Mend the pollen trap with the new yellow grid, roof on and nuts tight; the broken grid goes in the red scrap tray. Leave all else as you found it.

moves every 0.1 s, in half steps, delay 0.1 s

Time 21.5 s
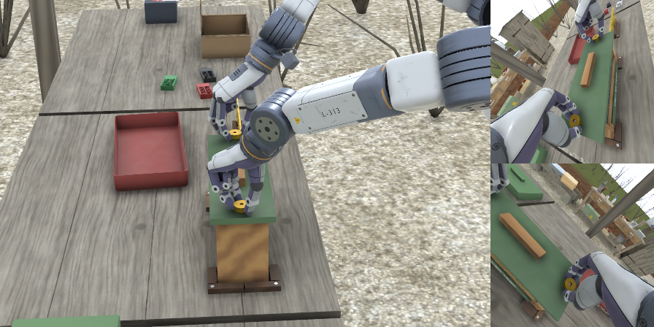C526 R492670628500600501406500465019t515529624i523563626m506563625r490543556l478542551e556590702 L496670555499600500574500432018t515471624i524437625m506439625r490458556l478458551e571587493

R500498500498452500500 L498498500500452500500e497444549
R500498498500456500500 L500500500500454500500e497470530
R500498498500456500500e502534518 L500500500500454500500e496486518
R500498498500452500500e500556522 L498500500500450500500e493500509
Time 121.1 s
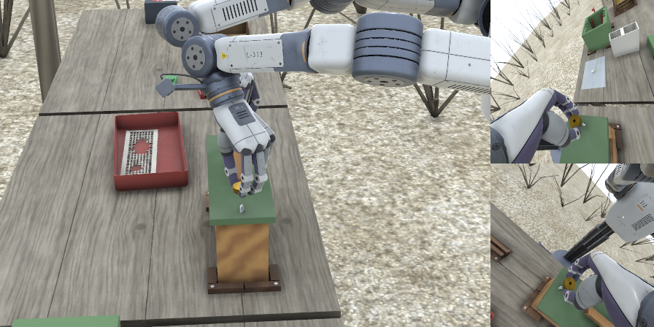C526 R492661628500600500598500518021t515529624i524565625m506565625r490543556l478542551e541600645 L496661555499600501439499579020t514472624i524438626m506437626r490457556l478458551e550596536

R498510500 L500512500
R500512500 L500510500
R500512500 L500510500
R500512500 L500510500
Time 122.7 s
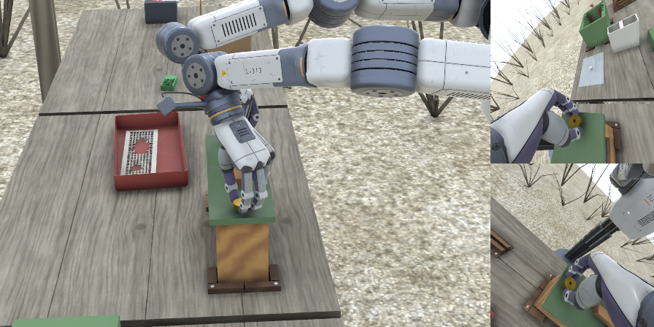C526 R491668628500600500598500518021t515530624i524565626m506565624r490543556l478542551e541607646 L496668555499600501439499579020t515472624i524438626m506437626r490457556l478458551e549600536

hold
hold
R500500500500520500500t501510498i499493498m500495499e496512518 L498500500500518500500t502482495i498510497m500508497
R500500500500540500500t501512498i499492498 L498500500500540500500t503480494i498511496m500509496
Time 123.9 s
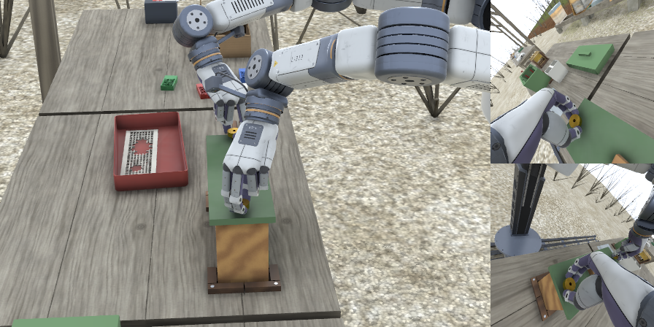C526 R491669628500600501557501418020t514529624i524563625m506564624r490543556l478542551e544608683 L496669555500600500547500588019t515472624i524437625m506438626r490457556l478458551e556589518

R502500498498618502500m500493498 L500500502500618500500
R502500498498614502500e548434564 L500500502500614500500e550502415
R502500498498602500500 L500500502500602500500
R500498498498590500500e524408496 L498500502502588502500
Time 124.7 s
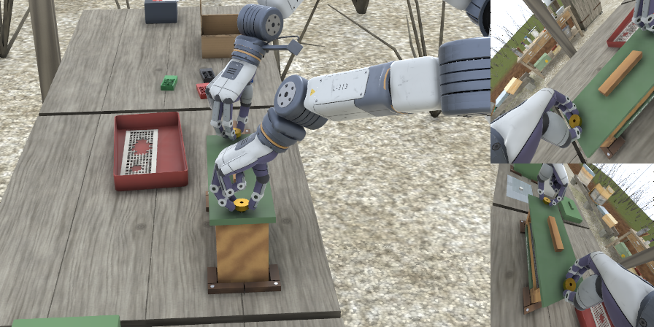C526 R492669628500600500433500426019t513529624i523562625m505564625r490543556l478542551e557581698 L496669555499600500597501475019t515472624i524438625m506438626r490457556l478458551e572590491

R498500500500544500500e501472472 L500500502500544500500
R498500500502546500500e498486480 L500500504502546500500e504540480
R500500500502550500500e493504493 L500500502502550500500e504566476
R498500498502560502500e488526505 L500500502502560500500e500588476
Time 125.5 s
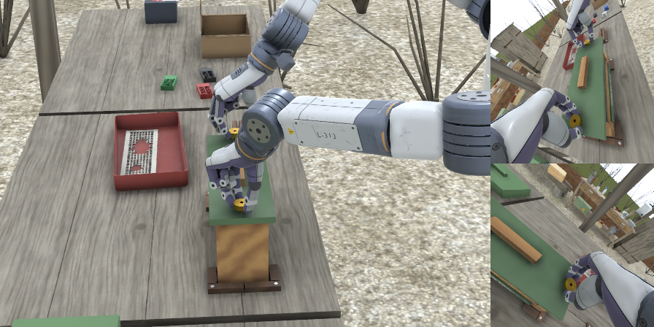C526 R492669628500600500400500491019t513529624i523562625m505564625r490543556l478542551e555580693 L495669555499600500554500416019t516472624i524438625m506439625r490457556l478458551e572607486

R496500500502610500500t506520494m500493497 L500500502500610500500
R496500500502618500500 L500500500500618500500t500479493m500507497
R498500500502624500500e462520397 L500500500500624500500
R498500500502624498500 L500500500500624498500
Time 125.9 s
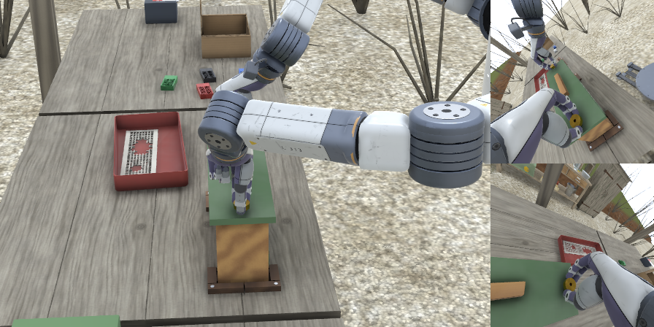C526 R492669628500600499412500548019t514529624i523563625m505564625r490543556l478542551e548588683 L495669555499600500498500400019t516472624i524437625m506439625r490457556l478458551e562615498

R498500500504624498500 L500500500498624498500
R500500500504620498500e478544414 L502500500498620498500
R500500500502598498500 L502500500496596500500
R500500500502568498500e493518450 L502500500496568500500e482478590
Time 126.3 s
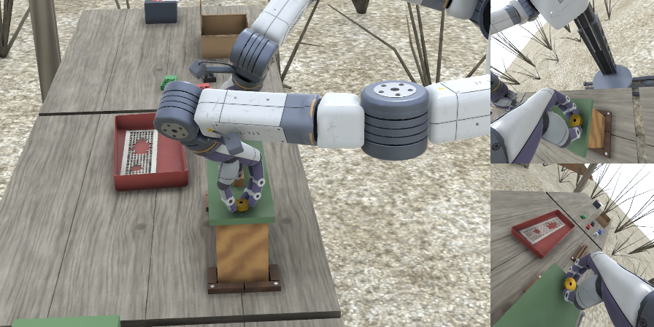C526 R492669628500600499483501599019t515530624i523563625m505564625r490543556l478542551e542594666 L495669555500600502420501440018t515471624i524437625m507438626r490457556l478458551e550616524

R500500500502546498500 L502500498496546500500
R500498500502538500500e500506480 L500500498496540500500e494468565
R500500500502538500500 L500500498498538498500
R500500500500538500500t503513496i499492498m500494498 L498498498498538500500
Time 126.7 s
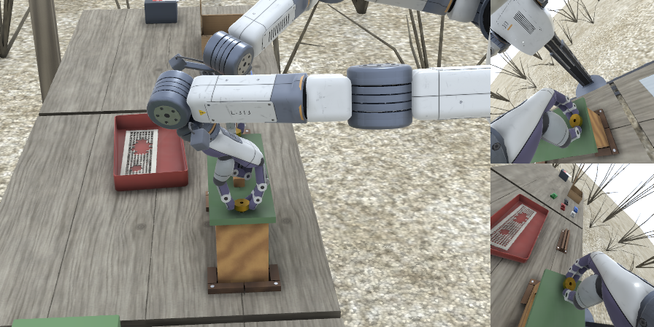C526 R492669628500600500521500598019t515530624i524564625m505564625r490543556l478542551e541597659 L496669555500600501403501474018t515471624i524437625m507439625r490457556l478458551e548613537

R500500500500538500500t503514496e499514490 L500498498498538502500t502481494i498513496e500478546
R500500500500538500500t502512497i499493498m501495498 L500500498498536500500
R500500500500536498500 L500500498498538500500
R500500500500534498500 L502500498500536500500e503494492
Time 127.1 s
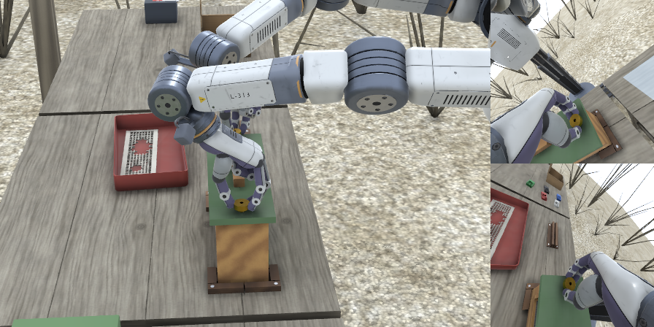C526 R492669628500600500542500591020t516530624i524564625m505564625r490543556l478542551e540601656 L496669555501600501400501495018t515471624i524437625m507438625r490457556l478458551e548609546

R500500500500524500500 L502500498500524502500
L500500498500512502500
Rt502514496
R500500500t502513496
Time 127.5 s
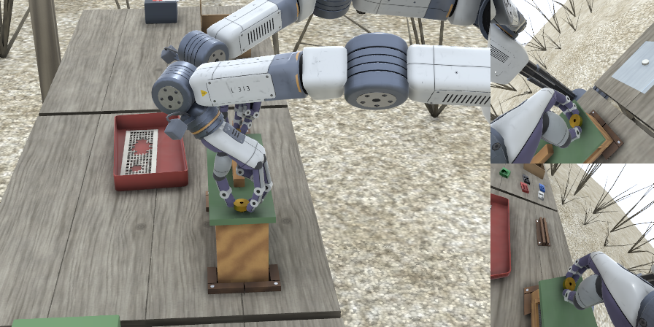C526 R492669628500600500559500581020t515529624i524564625m506564625r490543556l478542551e540604654 L496669555500600501401500515018t514471624i524437625m507439625r490457556l478458551e548607544

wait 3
Lt503480494
hold
R502500500
hold
hold
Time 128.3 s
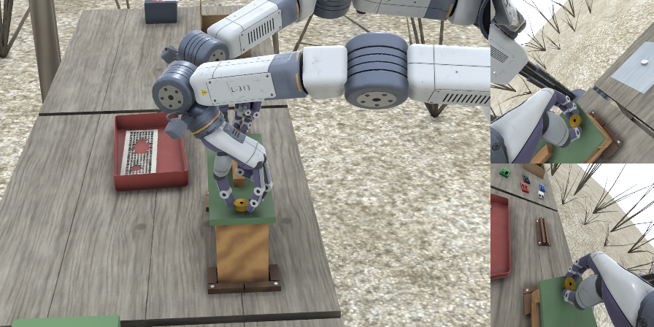C526 R492669628500600500559500581020t515529624i524564625m506564625r490543556l478542551e540604654 L496669555500600500401500516018t514471624i524437625m507439625r490457556l478458551e548607545

Rt502515496i498493498m499494498
Rt501509498i499496499m500497499 L500500498500498500500t502489497i499507498m499504499
R502500500500496500500t500501500i500499500m500499500 L500500498500494500500t500499500i500501500m500501500
R502500500500486500500t500498500i500502500m501502500 L498500498500486498500t500502500i500498500m500498500e501508514
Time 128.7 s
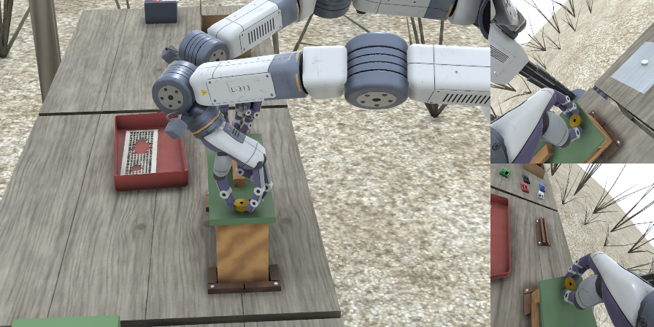C526 R492669628500600500559500581020t515529624i524564625m506564625r490543556l478542551e540603654 L496669555500600500401500515019t514472624i524437626m506438626r490457556l478458551e548607545

R502500500500472500500t500496500i500504500m500504500 L498500498500474500500t500504500i500496500m501496500e500506520
R500500498500456500500t500493500i500508500m500509500r500499502l500499501e503476512 L496500500500456500500t501508500i500490500m500489500r500501502l500501501
R502502500500434500500t500493499i500507500m500507500r500500504l500498504 L498500500500434500500t501508500i499490500m500489499l500502504
R498496498500414500500t500496499r500499503l501497504 L498498498502414500500t501504500i499494500m499492499r500502506l501503504e501494428
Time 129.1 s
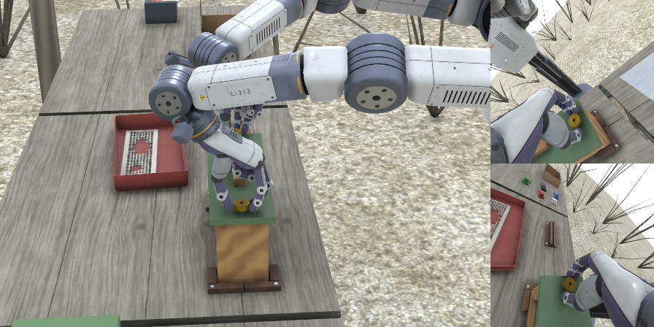C526 R492669628500600500540500591032t515523625i524570625m506570625r490542557l478541551e541602656 L495669555500600500400500494032t514478624i524430626m507431626r490458557l478459551e548609547

R502502500500394500500t500499500r500499506l501499505 L502504496500394500500t501500500m500498499r500501504l501501505e511480378
R500498498500382500500r500499504 L502500498500382500500m500501500e525478343
R502498500500378500500r500500504l500500503 L502496502502376500500r500500502l500500503e544488327
R502498500500376500500r500500502e526458584 L500496502502374502500r500500502e562506327
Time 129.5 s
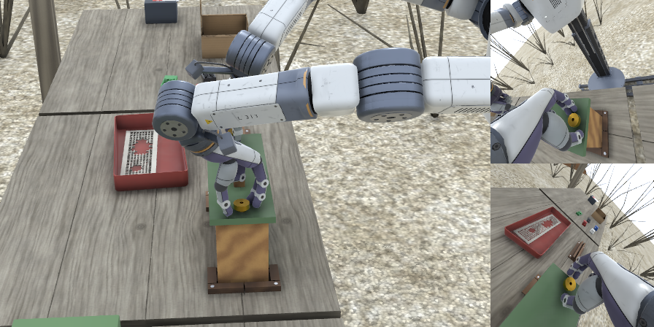C526 R492669628500600500471500596037t515521624i524573625m507573625r490541563l478540557e543592665 L495670554501600499428500431038t515479624i523426626m507427625r490459562l479460557e550606528

R502500500500374502500m500500501r500500502l500500502 L500494502502374502500l500500502
R500500500500374502500e536478601 L500494502500374502500r500500502
R502500502500374500500 L500496502500374502500r500500502
R502500502500382500500r500499501l501500501e538522609 L502500504500380502500l501500501
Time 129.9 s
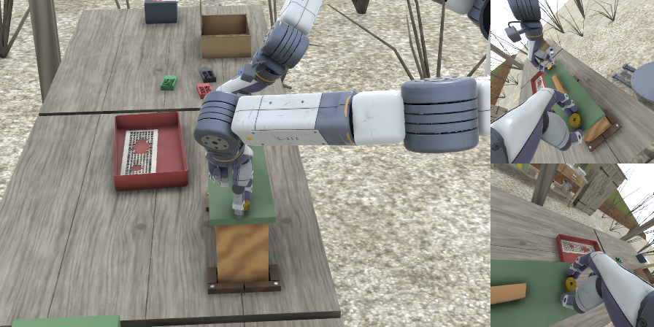C526 R492669627500600501410499543037t515521625i524573625m507573626r490541565l478540559e548586682 L495669555501600500503500400037t515479624i523426626m507427625r490459564l478460559e562605499

R500500502498396500500 L502500502502394502500r500501501
R498502502498408500500 L500500504502406502500r500501501e527402506
R496500502498422500500 L498500502500422502500
R498500502500438500500 L500500500500438502500
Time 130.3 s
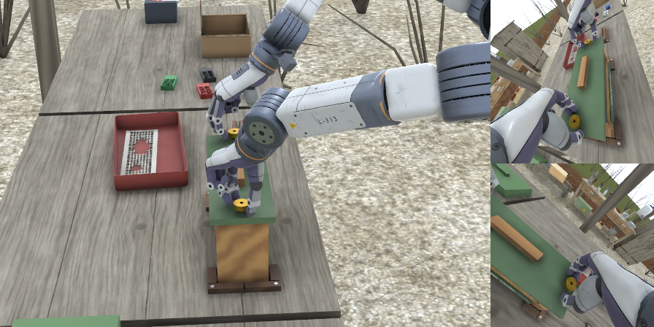C526 R492669627500600501403500476037t515521625i524573625m507573626r490540566l479539560e555590700 L495669555500600500566500425037t515479624i523426626m507427625r490460566l479461560e571591491

R498502502500454500500 L500500498500452500500e499422556
R500502500500460500500 L502500498500458500500e500454538
R498502498500460500500 L500500498500458500500e500476522
R498500498500458500500 L500500500500458500500e497486514
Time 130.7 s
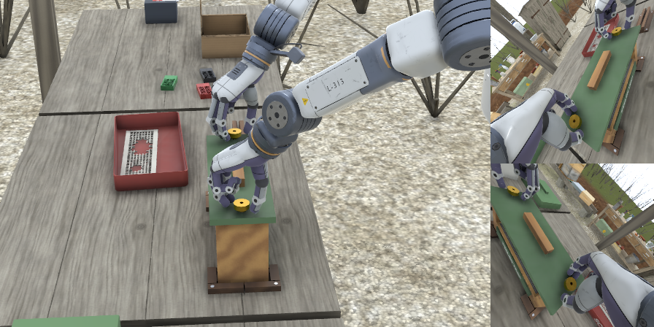C526 R492669628499600500414500449037t515521625i524573625m507573626r490540566l479539560e557592704 L496669555499600500584501446037t515479624i523426626m507427625r490460566l479460560e571575501

R498500500500454500500e501534516 L500500500500452498500e495496509
R500498500500444500500e500564522 L498500502500442500500e492514499
R500502502500434500500e496590520 L498500502500432500500e487536489
R498500502500428500500 L496500502500428502500e481546490
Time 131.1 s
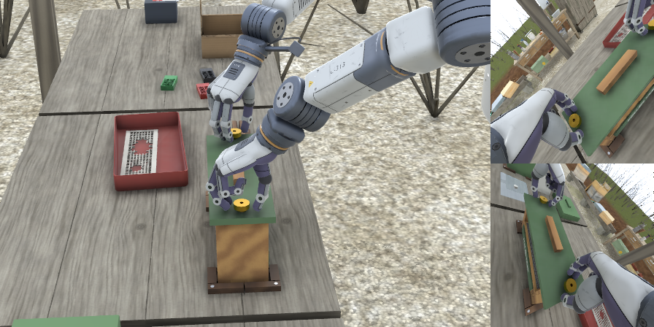C526 R492669627500600500438500422037t515521625i524573625m507573626r490540566l479539560e557598707 L496669555500600500598500481037t515479624i523426626m507427625r490460566l479460560e571575502

R498502502500418500500 L498500500500418500500e472554499
R500500500500406500500 L498502498500408500500e461562514
R502500498500394500500 L500500498500396500500
R500500498498384500500 L500500498500386500500
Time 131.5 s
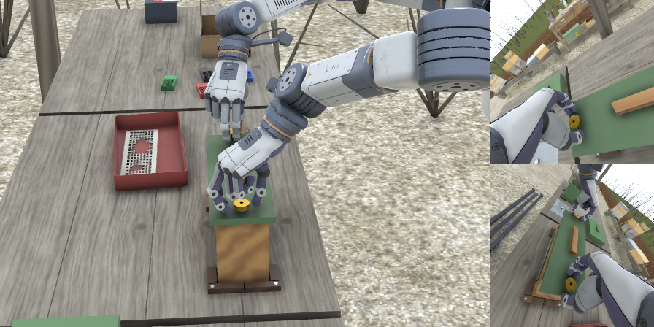C526 R492669628500600500489500401037t515521625i524573625m507573626r490540566l479539560e554611706 L495669555499600500593501536037t515479624i523426626m507427625r490460566l479460560e566585502

R498502500500378500500 L500500502498380500500
R500502500500374500500 L500502502498374498500
R500500498502372500500e452500354 L500502502500374498500e457532594
R500500498502374500500 L500500500500374498500
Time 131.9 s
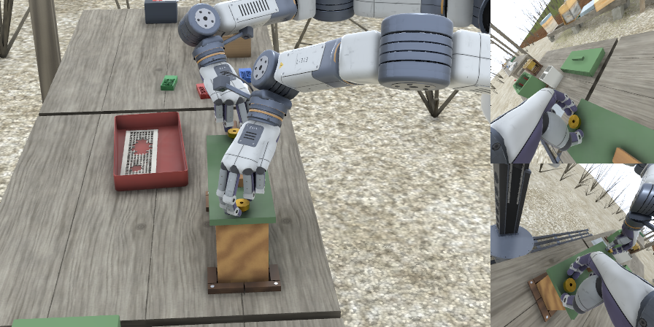C526 R492669628500600499563499422037t515521625i524573625m507573626r490540566l479539560e545617687 L495669555499600499540501592037t515479624i523426626m507427625r490460566l479460560e556590516

R500498498502382500500 L500498500500384500500
R500498500502406500500e490480388 L502500500500406498500e478534562
R500500502504426502500 L502500500500428498500
R498498502504434504500 L500500502498436500500
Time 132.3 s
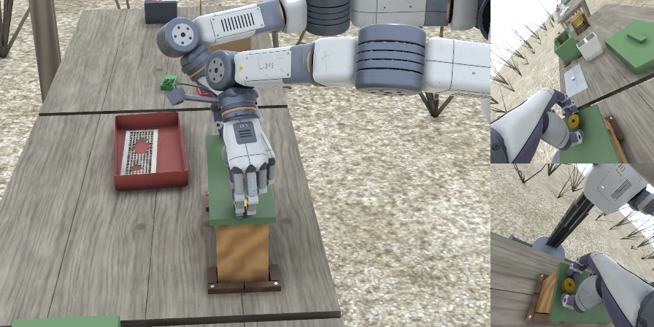C526 R492669627501600498598498482037t515521625i524573625m507573626r490540566l479539560e540616661 L495669555501600500470500595037t515479624i523426626m507427625r490460566l479460560e550598531

R500498502502436502500e504456439 L500500502498438500500
R498496502502438502500 L500502498500440500500
R498498502502448500500 L500500498500450500500
R500502500500470500500 L500500500500470500500
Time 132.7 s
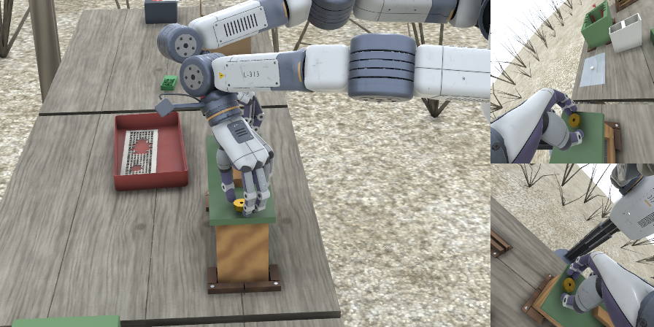C526 R492669628500600500597500524037t515521625i524573625m507573626r490540566l479539560e540608650 L495669555501600500434501575037t515479624i523426626m507427625r490460566l479460560e549603537

hold
hold
hold
R500500500502504500500t500505500i500496500m500494500 L500500498500506500500t500496500i500506499m500504500
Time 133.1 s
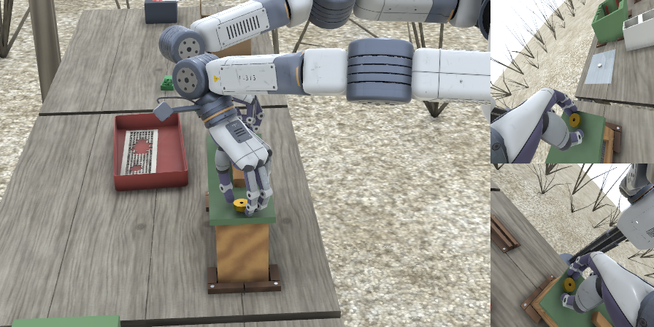C526 R492669628500600500595500532037t515521625i524573625m507573626r490540566l479539560e540608649 L496669555501600499428501569037t515479624i523426626m507427625r490460566l479460560e548606539

R498500500500510500500t500512500i500489500m500487500e501500494 L500500496500510500500t500489500i500513499m500512500e502486496
R498500500500522500500t500512500i500489500e499500494 L500500498500522500500i500512500m500512500
R498500500500536500500t500504500i500493500m500494499 L500500500502536500500t500490500i500506500m500505500
R500500500500558500500t500502499i499500500e497518530 L500500500502558500500t500500499i500499500
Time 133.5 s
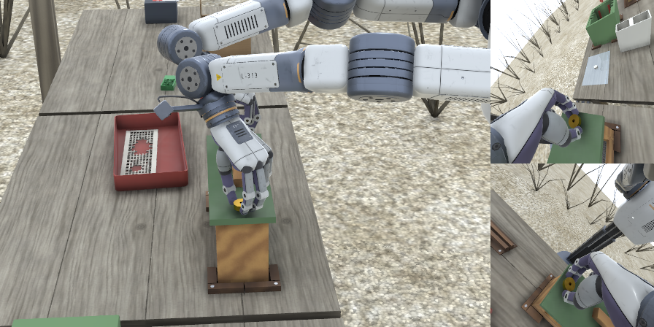C526 R492669628500600500597500523022t515527625i524564626m507564627r490540566l479539560e540608649 L495669555501600499435501576021t515473625i524436626m507436626r490460566l479460560e548604538

R500502500500578500500t501510497i499497499m499494497r500500499l500500499 L500502500502578500500t500493498i499503499m499504498r500500499l500500499
R498502502500600500500t502518495i498493498m499491497r500500497l500500497 L500502500500600500500t500486495i499507497m499508496r500500497l500500497
R500500502500616500500t503522493i498490497m499489496 L500500500500616500500t500480494i499510497m499510496e524444437
R502498502500624500500t505520494r500500497l501500497e518488653 L502500500502624500500r500500497
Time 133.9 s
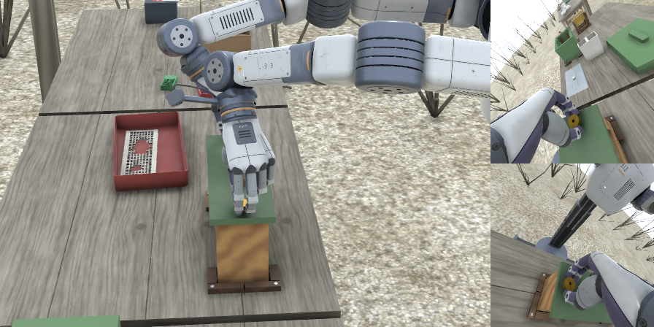C526 R492669627500600500595500469019t513529624i524564626m506562625r490540564l478539558e540610658 L495669555501600500484500599020t516472624i524437625m506436625r490460564l479460558e550597531

R502498502500626500500i499489496r500500497l501501498e531498660 L502498500502624500500m500509497r500500497l501500498
R500498502498628500500l501501498 L502500498502626500500l501500498
R500498502498626500500r500500497l500501498 L502500498502624500500r500500497l500500498e547478405
R502498500498626500500e557460615 L502500498502626500500r500500497l500500498
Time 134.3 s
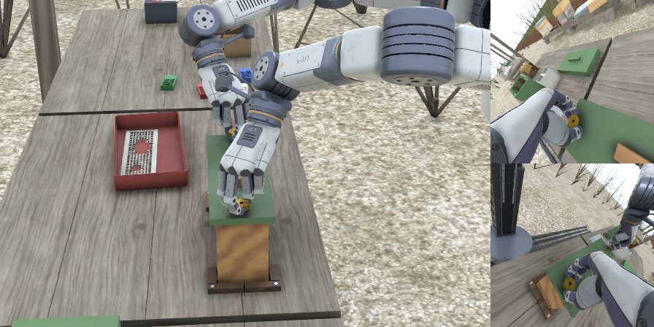C526 R492669628501600501541500409018t513530624i524564625m506561625r490540561l479540555e544608686 L495669555501600500563499578020t516472624i524438625m506437625r491460561l479460555e557588516

R504498500498624500500t506520494r500501497l500500498 L500500498502622500500
R504496500498614502500e545426556 L500500498502612502500r499499498l500499498
R504498498498600502500i497489497r500501498l500501498 L500500498502598502500
R504498496500586500500e520390478 L500500496502586500500e534500457
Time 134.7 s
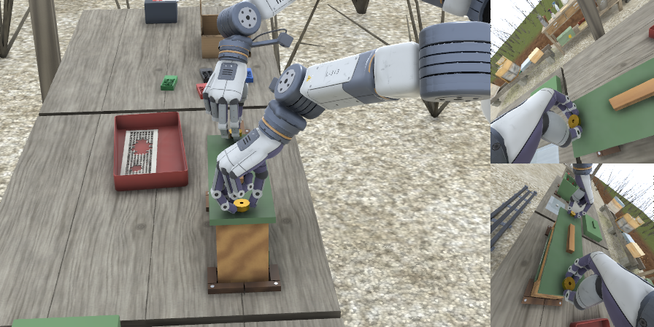C526 R492669628501600500465500406018t514530624i525564625m506561625r490541558l478541553e554599703 L496669555501600499599499512019t516472624i524438625m506437625r490460558l479460553e566588499

R504498496500568500500 L500500496502570500500r500499499l500499498
R502498496500554500500t506521493r500501499l500500499 L498500496502554500500
R502498498500546502500e507424443 L498500498502544500500e511508485
R502498498502544500500e504450457 L498500498502542500500t500481494r500499499
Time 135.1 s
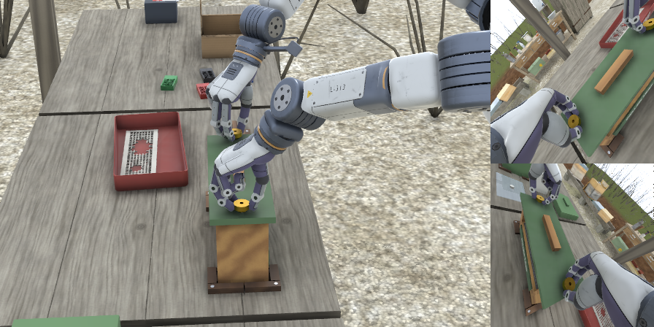C526 R492669628501600499428500430018t514529624i523564625m506560625r490542557l478542552e557581697 L496669555501600499595499468019t516472624i524438625m506437625r490459557l478459551e571588492

R502498496502542500500r500501499e502472474 L498500498502542500500t499483495i498507498m500508497e508530481
R502498496502546500500e498486482 L498500498500548500500t500481494i498508498r500499499
R502498496502556502500e495504494 L498500498500558500500r500498499e502562478
R502498496500566502500e488526505 L498500498500566500500
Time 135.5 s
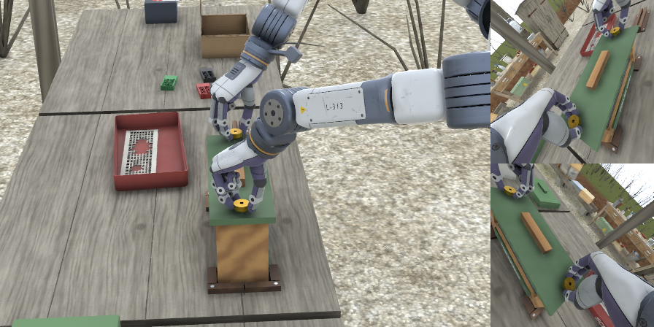C526 R492669628501600499411501454018t514530624i523564626m505561625r490543556l478541551e558574691 L496669555501600499581499441020t516472624i523438625m506437625r490458556l478459551e572593489

R500498496500572502500e483540508 L498500498502570500500t499480494
R499498494500578502500e474550498 L498498498502580500500
R499498494502588500500e466554481 L498500498502590500500
R499498494502598500500 L498500498502600500500
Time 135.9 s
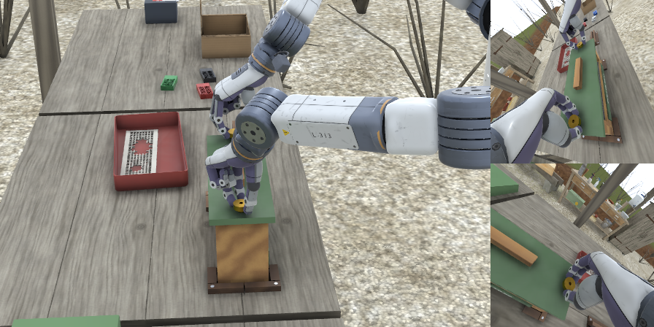C526 R492669628500600499400500502018t514530624i523564626m505561625r490543556l478541551e555581692 L496669555500600499544499410020t515472624i523438625m506437625r490457556l478459551e571605487

R500498496502610500500 L498500500502610500500
R500498496502618500500 L498500500502622498500e431532601
R500498496502624500500i498487496m500492497 L498500500500626498500
R500498496502624500500e470524398 L498500502500626498500e429506643
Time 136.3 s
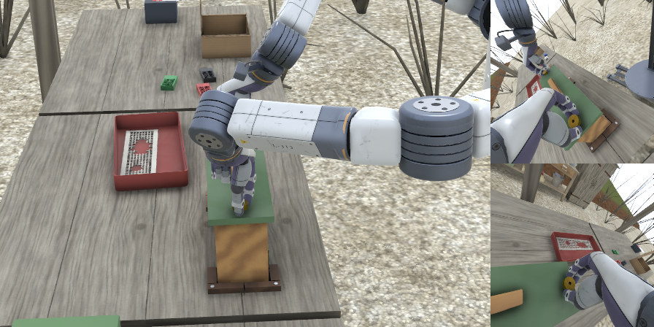C526 R492669628499600499427500569018t514530624i523565626m505561625r490543556l478541551e548586681 L495669554499600500472499404019t515472624i523438625m506437625r490457556l478459551e561614499

R502500496502626498500 L500502502500626498500
R502500498502618498500 L502500504500620498500
R500500498502590498500 L502502504498592498500
R500498498502564500500e492526459 L503502506498568498500e486486586
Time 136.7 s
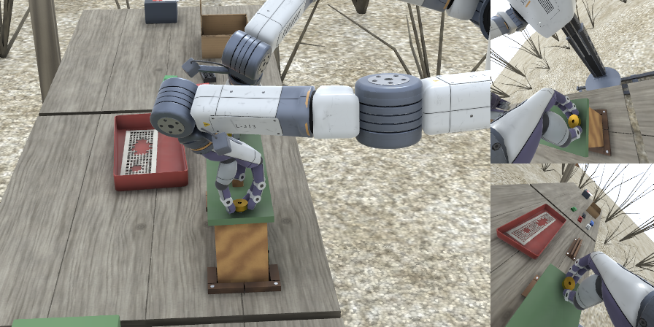C526 R492669628499600500498500600018t515530624i523565626m505561625r490543556l478541551e542593664 L495669554499600501412500452020t515472624i523438625m506437625r490457556l478459551e550615526

R500498500502550500500 L502502504498552498500
R500498500500546500500t504517495i499488496m500493498e497512472 L500500504498548500500e494470561
R498498500500546500500 L500500504498546500500e495472555
R498498500500550500500t503514496i499489496m501495498 L500498502498550500500
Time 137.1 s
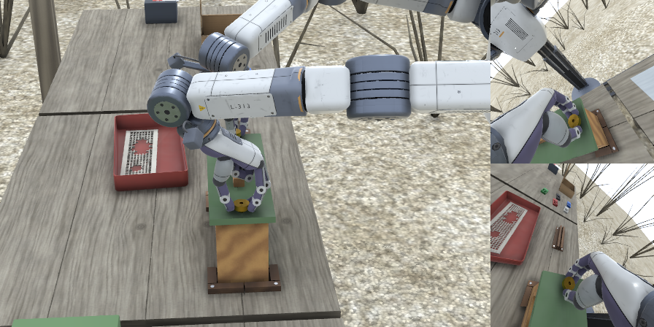C526 R492669628500600500532500595018t515530624i524565626m506561626r490543556l478541551e541598657 L496669554499600501401500486020t515471624i523437625m506436625r490457556l478459551e548612539

R498498500500554500500t504517495i498488496m500494497 L502500502498556500500
R498498500500542500500t504519494i497488496m500493497 L502500504500544500500
R498498500500522500500t505520494i497487496
Rm500492497 Le498506498
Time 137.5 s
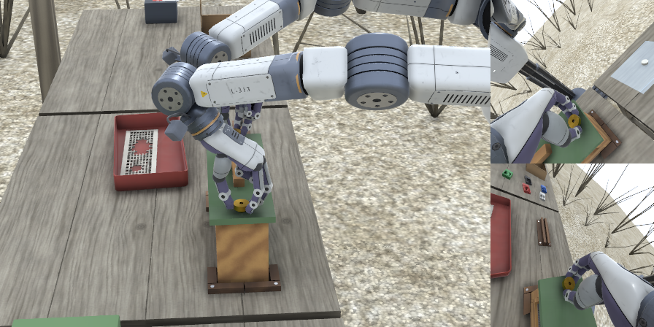C526 R492669628500600500559500581018t514530624i524564625m506561626r490543556l478541551e540602653 L496669555499600501401499516020t515471624i523437625m506436625r490457556l478459551e548607544

hold
hold
hold
R498498502500496500500t503512497i499492498m500495498e502490498 L500500504498496500500t499489497i499506498m500505498
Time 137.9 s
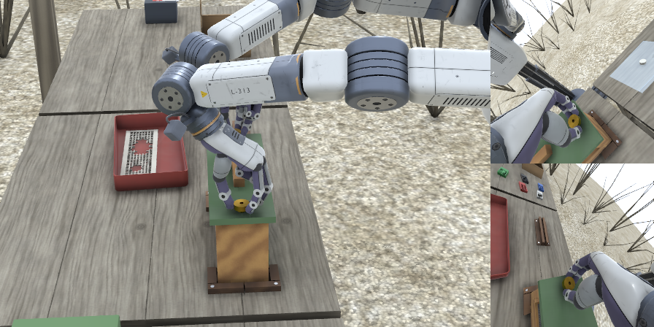C526 R492669627500600500560500580018t515530624i523565626m506561626r490543556l478541551e540603653 L496669554499600501401499517020t515471624i523437625m506436625r490457556l478459551e548608544

R498498502500490500500t500502500i500499500m500499500 L498500502498492498500t500498500i500501500m500501500e501502516
R498498502500476500500t500498500i500502500m500502500 L498500502500480498500t500502500i500498500m500498500
R498498502500462500500t500497500i500504500m500504500 L500500504500464498500t500504500i500496500m500497500
R498500502500442500500t500493499i500507499m500510499r500499501l500499501 L500502502500442500500t500508500i500491500m500492500r500501501l500501501
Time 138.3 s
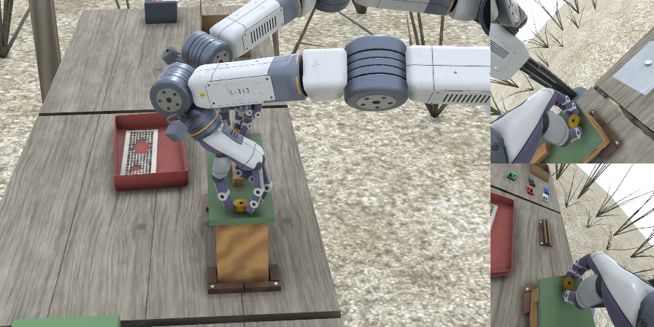C526 R492669628500600500552500585022t515528625i524567626m506563626r490543556l478541551e540600653 L495669555500600501400500508023t515473624i524435626m506434626r490457556l478459551e548608545

R498498502500422500500t500491499i500509499m500513499r500497503l501498503 L500500500500422498500t500507500i500490500m500492500r500501502
R500500500500398500500t500494500i500504500r500498506l501498505 L500502496500398498500t500504500i500494500m500495500r500502506l500501504e511500403
R500500500500384500500m500503500r500499504l500500504 L502500498500384498500r500501504e523494361
R502500500500376500500t501500500r500500503l500500503e518470583 L502496498500376500500i500501500r500502507l501501506e538496332
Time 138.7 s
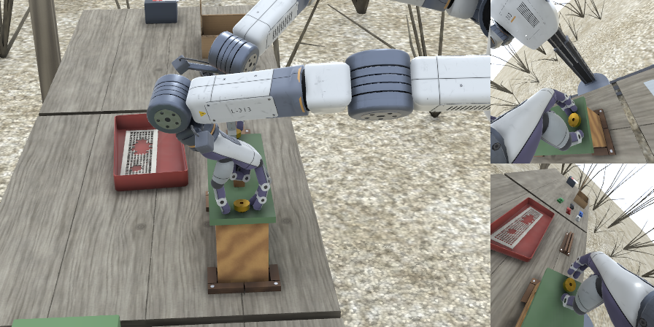C526 R492669628500600500510500600039t514520624i524574625m506575625r490540559l478539554e542594660 L495670555500600500407500464038t515480624i524426626m506427626r490458558l478460552e548610537

R500496500500374500500r500500502 L500494500502374500500
R502500498500376500500m500499500l500500502 L500496500502374502500r500501504l501501504
R500500500500376500500r500500502e531480599 L500496502502374500500l500500502
R502500502500374500500r500500502l501500502 L502496502502374500500r500500501
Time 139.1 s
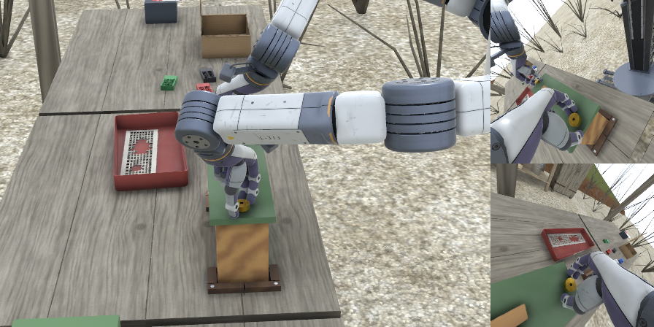C526 R491669628500600500426500567038t515520624i524573626m506574625r490540563l478540557e546589676 L495670555500600500473500404038t515480624i524427626m506427626r490460565l479461559e557608507

R502500502500376500500r500500502e542496603 L502498502502376500500l500500501
R502500502500390500500r500500502 L502500500502388502500
R498500502498406500500l500500501 L502500502500404502500
R498500502498418500500e525510552 L500502502500416500500e518404516
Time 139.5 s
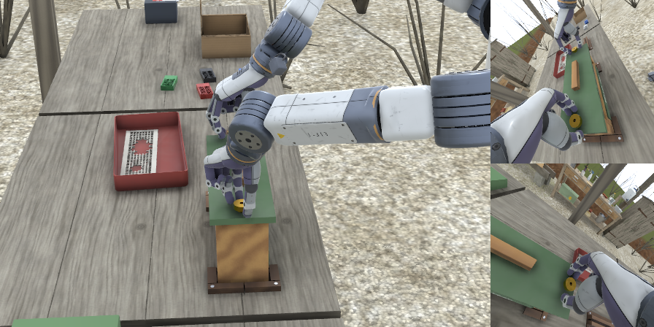C526 R492669628500600501400500496038t515520624i524573626m506573625r490540565l479539559e553588695 L495669555500600501548501412038t515480624i524427626m506427626r490460566l479461560e569599490

R496502502498432498500 L500502502500432500500
R498502502500448500500 L500500500500446500500
R498502500500456500500 L500500498500456500500e497422557
R500500500500458500500 L500500498500456500500e498444546
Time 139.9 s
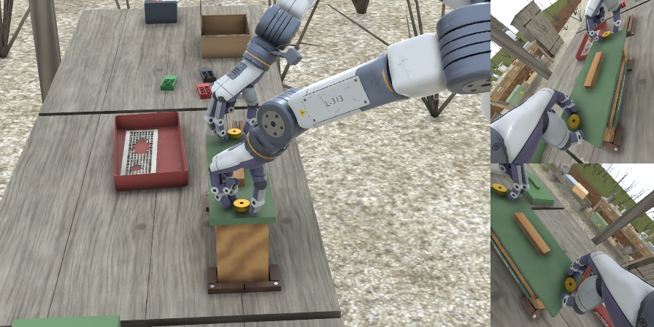C526 R492669628500600500411500455038t515520624i524573626m506573625r490540566l479539559e557589702 L496669555499600501580501441038t515480624i524427626m506427626r490460566l479461560e571582495

R498500500500458500500 L500500498500458500500e499470528
R498500500500458500500e502534518 L500500500500456498500e498486516
R500500498500448500500e498562524 L500500500500446498500e494504503
R500502502500438500500e496588524 L500502502500436500500e489526491
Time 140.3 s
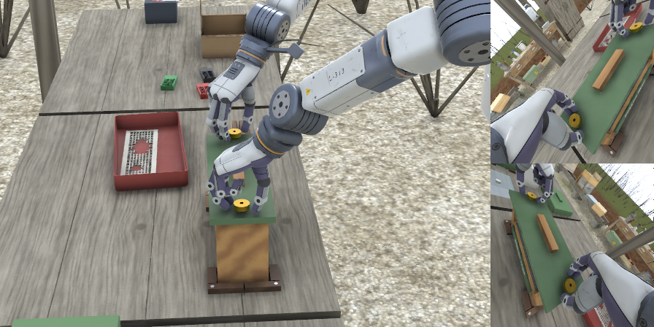C526 R492669627500600500427500431038t515520624i524573626m506573625r490540566l479539559e557593705 L496669555500600501594500465038t515480624i524427626m506427626r490460566l479461560e571574502

R498502502500430500500e493594513 L498500500500430502500e485542487
R498502502500422500500 L496498500500422502500e477552494
R500500500500410500500 L498498500500410500500e467558507
R500500498500400500500 L500500500500400500500
